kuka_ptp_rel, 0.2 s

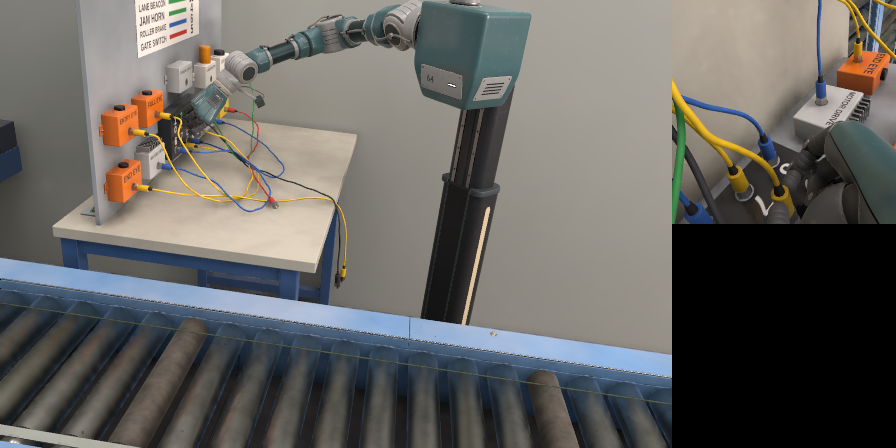R joints -25 77 9 98 59 -34 -55, 488 -538 970, 38 -64 -67, 64 70 -31, 3, tips 19 34 108, 18 59 108, 6 45 63, -10 41 57, -22 41 51. Torso joints 803. Base. Camera 1140 988 1486, -56 -71 -43, -81 58 9

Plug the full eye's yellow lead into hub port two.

PTP_REL {A1 -0.15, A2 0.27, A3 0.12, A4 -0.40, A5 0.73, A6 0.25, A7 -0.54}
GRIP(0.0)
